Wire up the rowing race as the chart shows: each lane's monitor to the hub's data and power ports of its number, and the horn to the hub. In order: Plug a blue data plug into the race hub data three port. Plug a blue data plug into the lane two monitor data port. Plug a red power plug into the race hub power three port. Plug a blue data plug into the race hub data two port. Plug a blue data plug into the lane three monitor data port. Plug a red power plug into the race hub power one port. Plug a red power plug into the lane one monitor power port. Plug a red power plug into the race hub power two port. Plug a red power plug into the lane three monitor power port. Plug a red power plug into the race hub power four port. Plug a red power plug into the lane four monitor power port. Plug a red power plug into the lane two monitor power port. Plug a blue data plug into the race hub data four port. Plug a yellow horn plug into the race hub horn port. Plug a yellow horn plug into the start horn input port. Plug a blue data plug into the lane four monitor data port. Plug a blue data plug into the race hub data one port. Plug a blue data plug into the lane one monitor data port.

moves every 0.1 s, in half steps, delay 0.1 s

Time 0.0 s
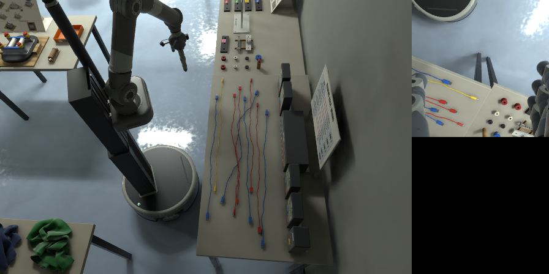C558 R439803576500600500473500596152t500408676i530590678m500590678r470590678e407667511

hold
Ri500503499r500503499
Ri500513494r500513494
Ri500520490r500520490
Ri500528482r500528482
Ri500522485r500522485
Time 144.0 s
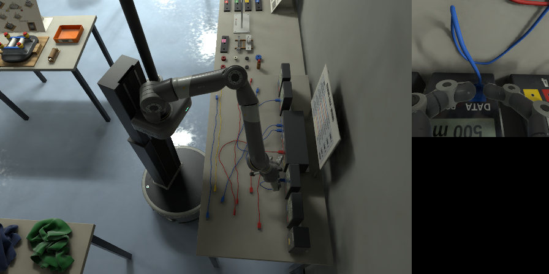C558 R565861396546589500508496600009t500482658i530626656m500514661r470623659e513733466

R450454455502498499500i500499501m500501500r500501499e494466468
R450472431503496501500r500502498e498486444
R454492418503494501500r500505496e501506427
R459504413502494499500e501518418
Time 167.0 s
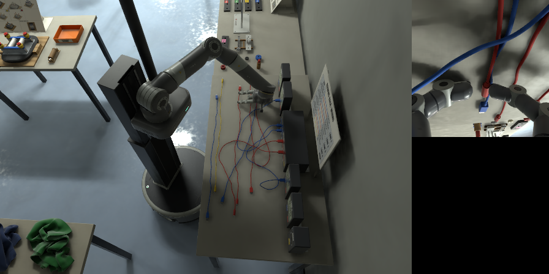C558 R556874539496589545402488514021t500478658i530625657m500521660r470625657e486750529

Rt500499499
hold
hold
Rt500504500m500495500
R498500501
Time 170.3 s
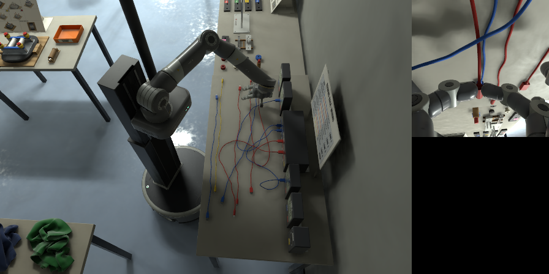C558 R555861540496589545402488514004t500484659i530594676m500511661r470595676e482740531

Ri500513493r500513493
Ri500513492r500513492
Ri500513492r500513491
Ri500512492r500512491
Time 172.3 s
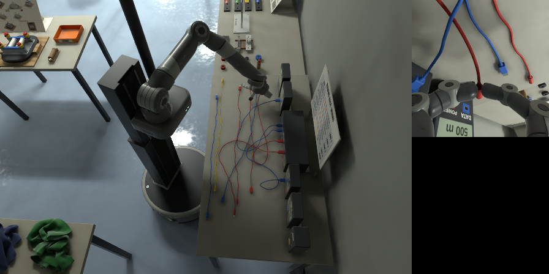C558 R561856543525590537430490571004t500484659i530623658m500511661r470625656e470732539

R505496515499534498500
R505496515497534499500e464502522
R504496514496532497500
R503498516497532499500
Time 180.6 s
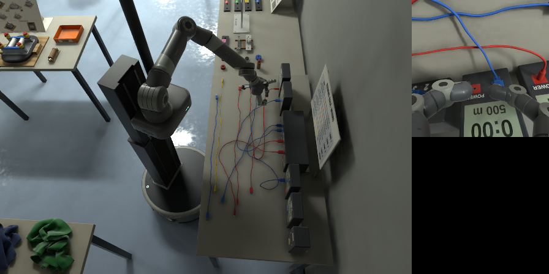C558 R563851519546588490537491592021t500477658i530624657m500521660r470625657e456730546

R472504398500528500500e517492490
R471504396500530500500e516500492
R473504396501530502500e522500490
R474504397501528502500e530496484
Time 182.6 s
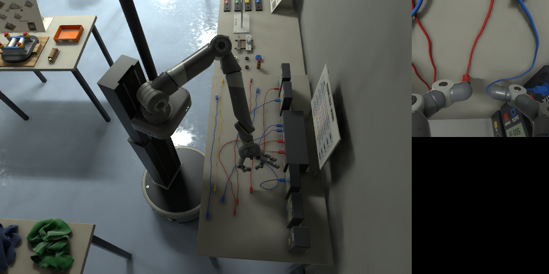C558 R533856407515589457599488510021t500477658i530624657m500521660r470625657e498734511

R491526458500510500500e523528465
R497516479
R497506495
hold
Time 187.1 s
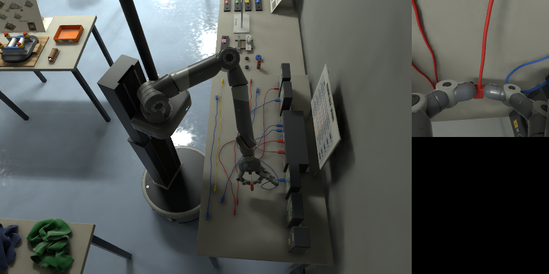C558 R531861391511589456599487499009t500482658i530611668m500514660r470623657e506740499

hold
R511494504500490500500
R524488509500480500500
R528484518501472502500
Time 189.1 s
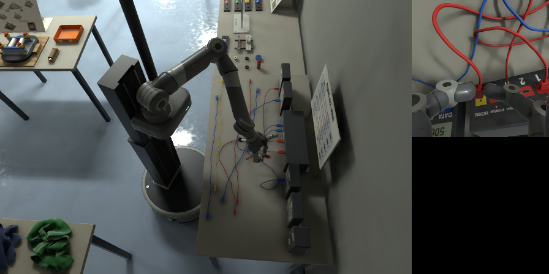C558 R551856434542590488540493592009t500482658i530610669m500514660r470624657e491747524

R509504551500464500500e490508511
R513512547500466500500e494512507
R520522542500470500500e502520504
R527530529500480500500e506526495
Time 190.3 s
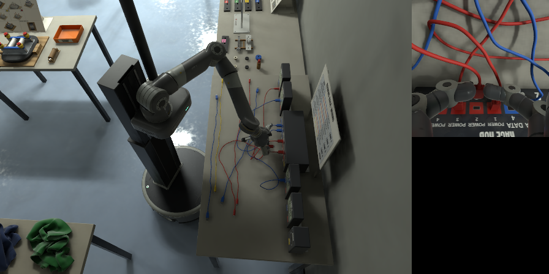C558 R561863448544590502506495600009t500482658i530610669m500514660r470624657e491754523

R536498496
R530498497e513506490
R521500497e506508493
R515500499e503506496
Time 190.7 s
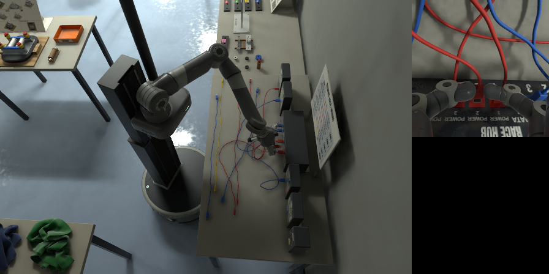C558 R568863447543590502506495600009t500482658i530610669m500514660r470624657e493755521

R515498499e503502496
R513500499e503502496
R513500499e503502496
hold
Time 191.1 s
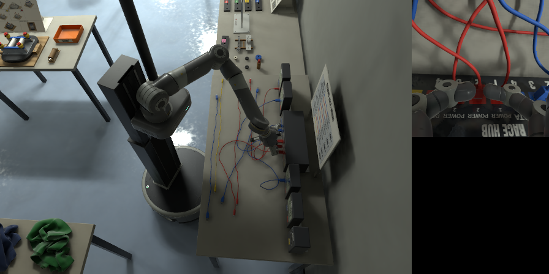C558 R571863447543590502505495600009t500482658i530610669m500514660r470624657e494755520

R509500500
R509500500
hold
hold
R513500500
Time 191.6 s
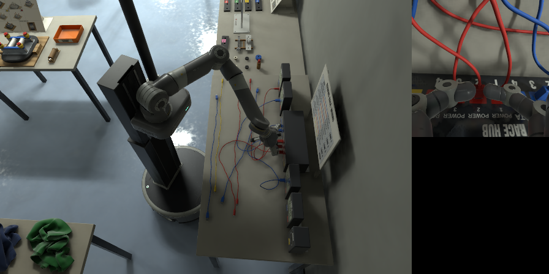C558 R571862447543590503505495600009t500482658i530610669m500514660r470624657e494755520

R518500500
R522500499
R522500501
Ri500507495r500501499
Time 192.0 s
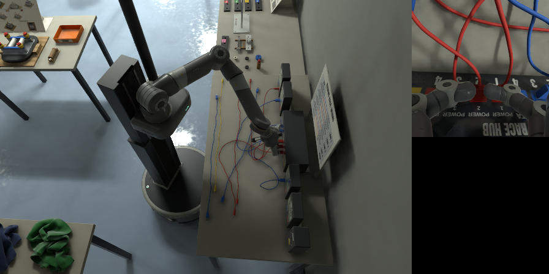C558 R572862447543590503505495600009t500482658i530610669m500514660r470624657e495755519

hold
R510502502
R503502501i500506495
Ri500506495
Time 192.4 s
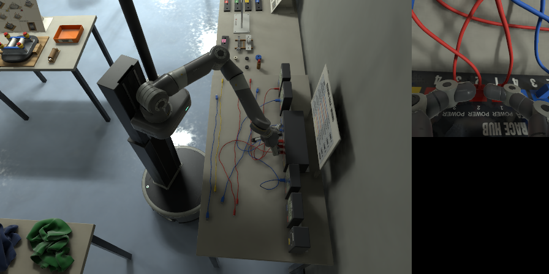C558 R572862447543590503505495600009t500482658i530617664m500514660r470625656e495755519

R503502501i500506495
hold
hold
hold
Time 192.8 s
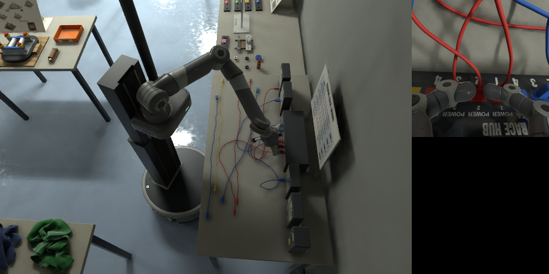C558 R572862447544590502505495600009t500482658i530622660m500514660r470625656e495755519

hold
hold
R500500500t500508496i500503497m500488493
R498500501t500503498i500501499m500495497
R496500500t500499500i500499500m500501500
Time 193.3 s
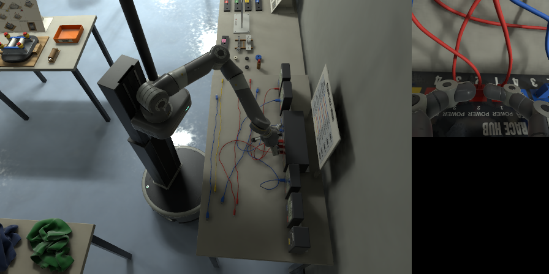C558 R572862447544590502506495600009t500482658i530623659m500514660r470625656e494755519

R491494500t500498500m500502500
R478476499501502502500t500496500i500501499m500504500
R465456497501506502500t500495500i500504496m500506500
R451448481502514499500i500505496r500500501e482464522
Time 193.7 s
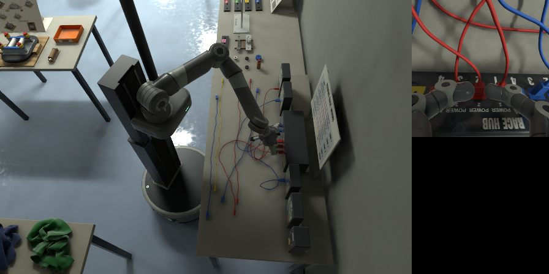C558 R567857447543590502508494600016t500479658i530618663m500518660r470625656e493750521

R443454463502522499500t500498500i500505496
R446474450500530500500
R454494444501534502500i500504496e504488494
R457502441503536501500i500503497r500499501e507500492
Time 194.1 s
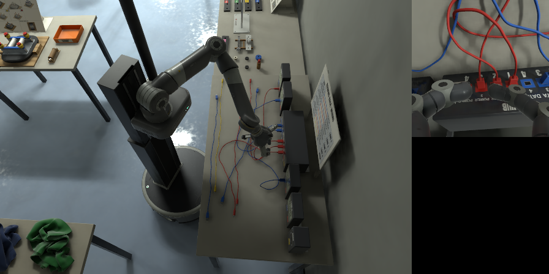C558 R556851437543590493529493595021t500477658i530622659m500521660r470625656e491745523

R457504441502536499500
R457504441500536500500i500505496
R458504440500536500500
R459504442500534500500i500503497e514498482
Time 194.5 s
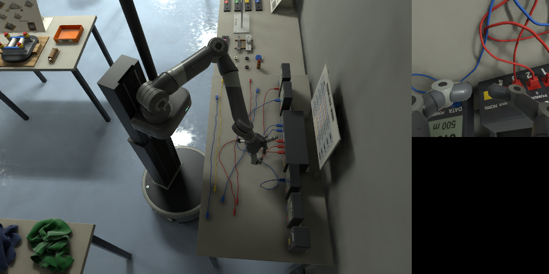C558 R546852423540590483554492583021t500477658i530624658m500521660r470625657e494743519

R459504442500534500500e514502482
R459504442500536500500e515502480
R457504441500536500500e516502477
R459504442500534500500e518500472
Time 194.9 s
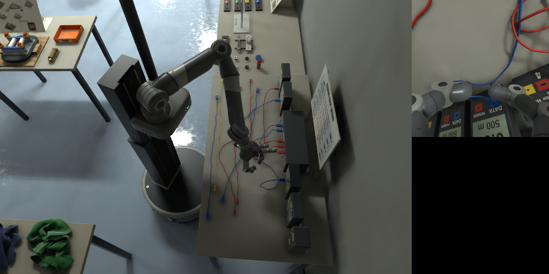C558 R536853410535590473575491566021t500477658i530625657m500521660r470625657e498744514

R459502442499536498500e519496469
R459502442499536498500e519498469
R458504440500536500500e521498461
R458506440500534500500e522496458
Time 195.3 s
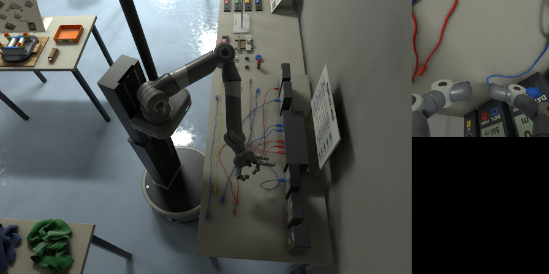C558 R527853396527590465590490542021t500477658i530625657m500521660r470625657e502743506

R461504441499534498500e522494457
R459504442500536500500e521494455
R459504442500536500500e520494453
R461504441499534498500e520494449
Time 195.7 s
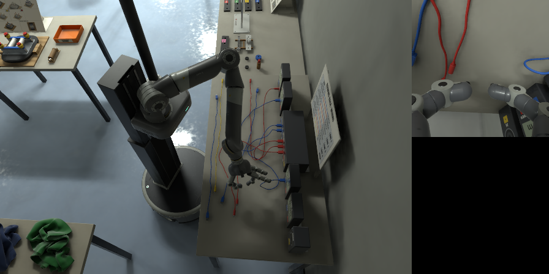C558 R519855385518589459597489520021t500477658i530625657m500521660r470625657e506742499

R461504441499534498500e519496447
R462514443500532500500e518506445
R466522447500528500500
R475528456500520500500
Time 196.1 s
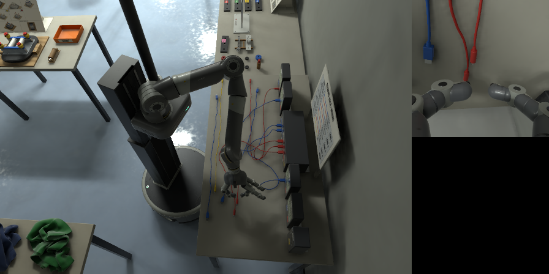C558 R509858370507589456599488492021t500477658i530625657m500521660r470625657e511742483

R482528466500512500500
R491518482499506498500
hold
R501498502498500501500
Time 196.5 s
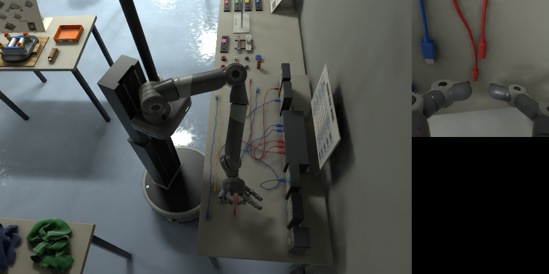C558 R507862365505589455598487486021t500477658i530625657m500521660r470625657e513745478

hold
hold
R498520486500498500500e504524485
R496538473e507542472
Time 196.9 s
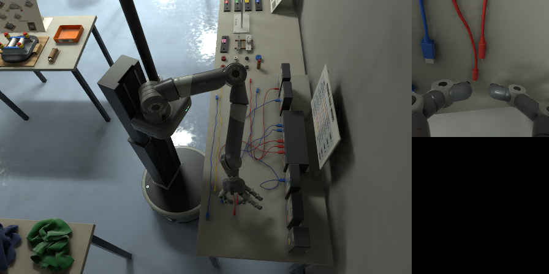C558 R507863364505589455598487486021t500477658i530625657m500521660r470625657e513747477

R496544473500498500500e507544472
R498540481
R498530492e500534487
R499522498e499526498
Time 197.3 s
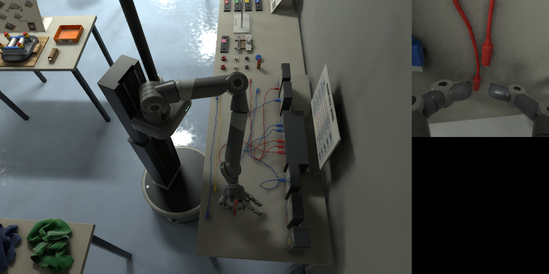C558 R506872360505589455598488487021t500477658i530625657m500521660r470625657e514755472

R500514500
R500508500
hold
hold
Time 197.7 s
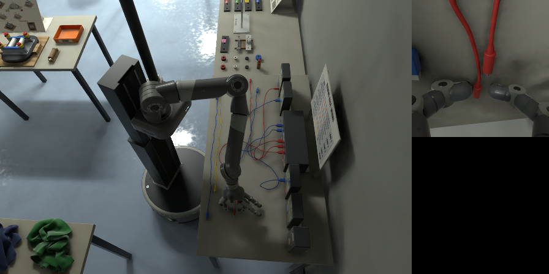C558 R506874360505589455598488487021t500477658i530625657m500521660r470625657e514757472

R500502500t500504500m500496500
Rt500505500m500495500
Rm500495500
Rt500504501m500495500
Rm500495500
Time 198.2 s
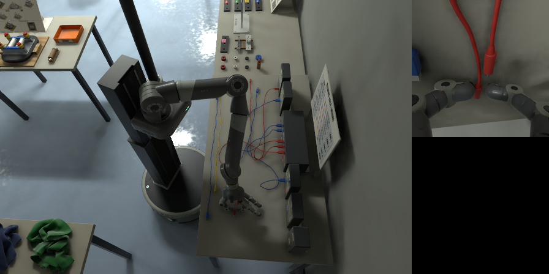C558 R506874360505589455598488487013t500481657i530625657m500517660r470625657e514757472

R500500500t500503501m500495500
Rt500504500m500495500
Rt500504500m500495500
Rt500501499i500499501m500496498
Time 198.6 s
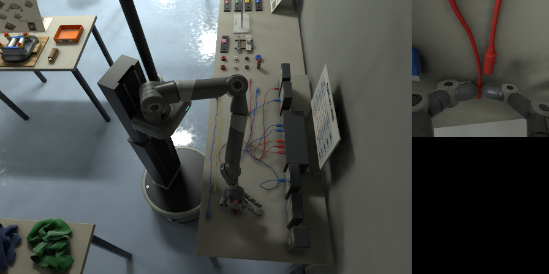C558 R506874360505589455598488487004t500484658i530625657m500512661r470625657e514757472

Rt500506495i500494505m500488492r500497503
Rt500511492i500493506m500480486r500493506
Rt500510493i500493506m500483489r500491508
R500500500t500507496i500492506m500489493r500492506
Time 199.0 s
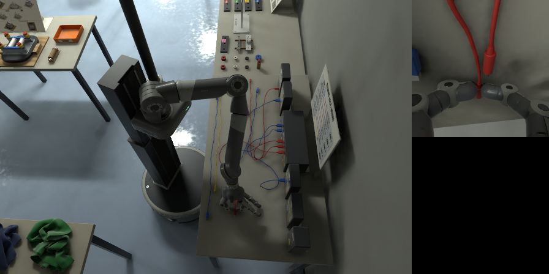C558 R506874360505589455598488487004t500484658i530621660m500511661r470622659e514757472

R500494500t500506496i500492506r500492506
R500484500i500492506r500492506
R500470500i500492505
R500458500i500492505m500490494e502468504
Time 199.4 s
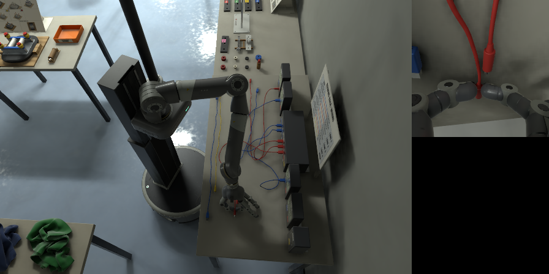C558 R506872360505589455598488487004t500483658i530611668m500511660r470608670e514754473

R499450498i500492505
R498452501i500492504e498460505
R500470500e498478505
Re499494498
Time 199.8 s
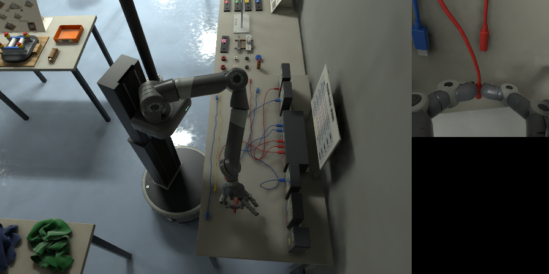C558 R506861360506589455598487487004t500483658i530601674m500511660r470608670e513746474

Ri500496502
Ri500496502
R498500501t500507496m500489493
Rt500508495m500488492
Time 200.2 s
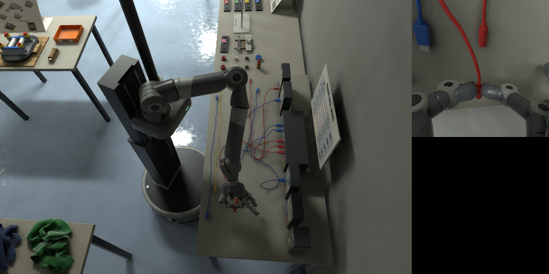C558 R506861360506589455598487487004t500483658i530597676m500511660r470608670e513746474

Rt500509495m500486492
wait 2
Ri500516491r500506495
Ri500517491
Ri500516490r500506495
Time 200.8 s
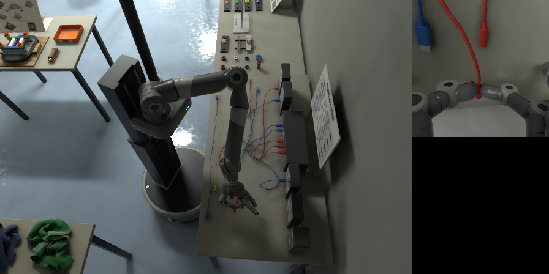C558 R506861360505589455598487487004t500483658i530602673m500511660r470609669e513746474

Ri500516489r500507495
Ri500514489r500507495
Ri500512490
Rr500506495
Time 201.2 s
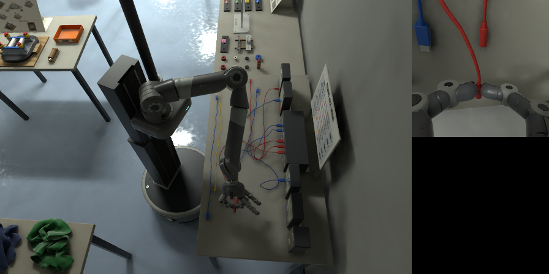C558 R506861360505589455598487487004t500483658i530621661m500511660r470613667e513746474

Ri500505495r500506495
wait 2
R511498499501490502500
R522494499501480502500
R531492496500472500500e500516504
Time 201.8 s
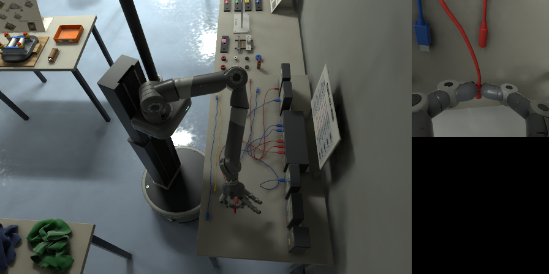C558 R508861360507589455599488493004t500483658i530623658m500511660r470618663e513747474

R539492497502466499500e501516502
R539492499501464502500e501510502
R539490499501466502500e500512496
R538492502500466500500
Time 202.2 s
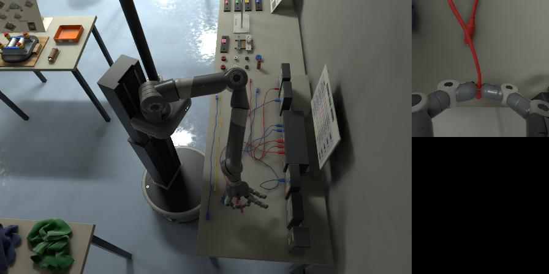C558 R515859360516589458598489515004t500483658i530623658m500511660r470618663e514749474

R539490504500464500500
R540490505501464502500
R540494505501466502500e503508492
R538494506500466500500e502510495
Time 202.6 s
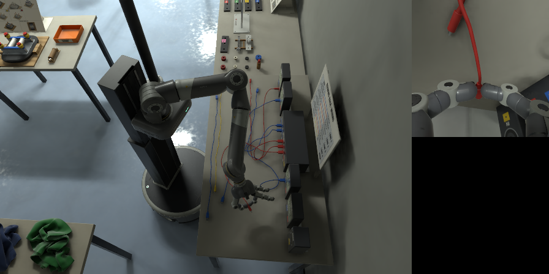C558 R525857361526590465589491544004t500483658i530623658m500511660r470618663e514751473

R538494511500464500500
R535496514500464500500
R536494516500466500500
R534496520500466500500e501504497
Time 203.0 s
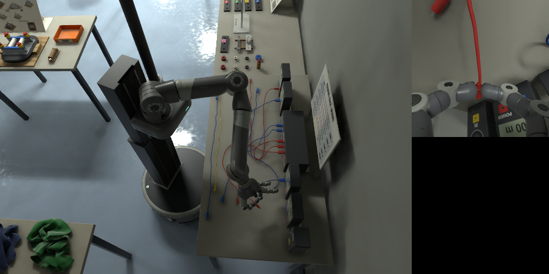C558 R533856363533590472576492564004t500483658i530623658m500511660r470618663e514752472

R533496522500466500500e501504497
R530496526498464501500e501504497
R526498527498464501500
R523500531501466502500
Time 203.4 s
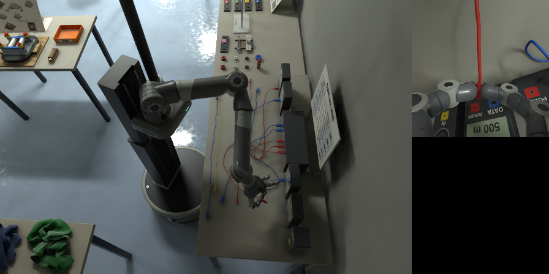C558 R541855369539590483553493584004t500483658i530623658m500511660r470618663e514753472

R521500534501466502500
R517504536500464500500
R515506537500466500500
R520514533500470500500
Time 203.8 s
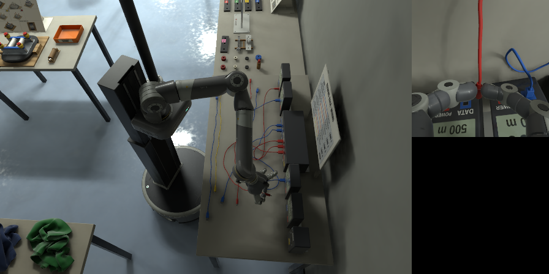C558 R545856376541591492532494595004t500483658i530623658m500511660r470618663e514752472

R524524528500472500500e499528503
R529530519500480500500e498536501
R527532510500488500500
R515520504
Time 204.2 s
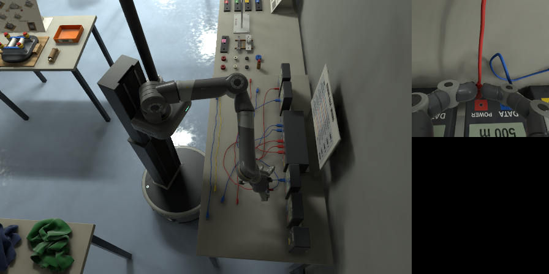C558 R551860383541591500512495599004t500483658i530624658m500511660r470618663e514757472

hold
hold
hold
hold
